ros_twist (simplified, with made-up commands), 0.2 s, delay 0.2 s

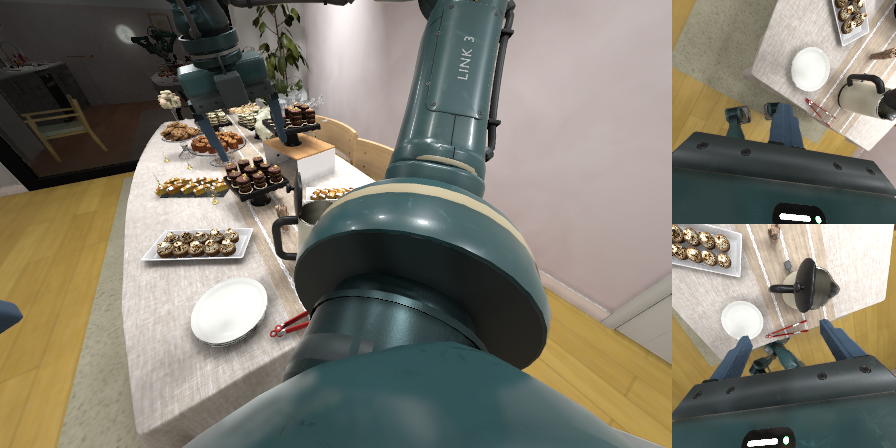R 340 -396 1160, -2 -21 -98, -68 -72 17, 95. L 363 -67 1123, 19 -24 -95, -28 -94 18, 0. Camera 60 -80 1302, 28 -72 -63, -93 -36 0

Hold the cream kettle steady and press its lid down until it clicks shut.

right_twist: {linear: {x: 0.049, y: -0.007, z: -0.081}, angular: {x: -0.17, y: -0.05, z: -0.69}}
right_gripper: {position: 0.095}
left_twist: {linear: {x: 0.003, y: -0.052, z: -0.022}, angular: {x: -0.21, y: -0.19, z: -0.24}}
left_gripper: {position: 0.000}
